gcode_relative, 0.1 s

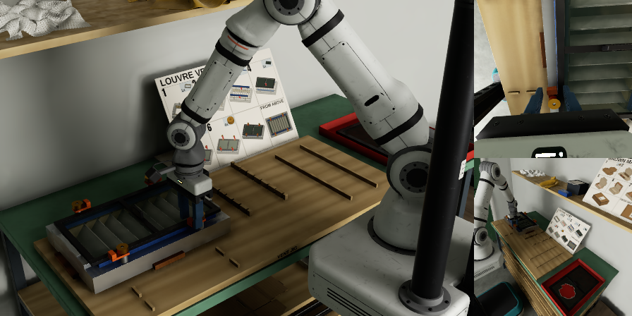R 462 254 96, 0 0 -100, 100 -3 0, 40. Camera -490 947 886, 66 -58 -48, -66 -75 -1

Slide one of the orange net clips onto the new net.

G91 G1 X0.0 Y0.0 Z0.0 A0.0 B0.0 C0.0 S16.2
